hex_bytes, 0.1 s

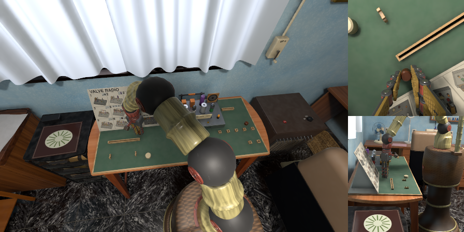R -229 909 510, 0 100 0, -92 0 39, 24. Base. Camera 958, 0 82 57, 100 -1 0

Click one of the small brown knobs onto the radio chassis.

7BA7947767F27F87E3E0F800800800
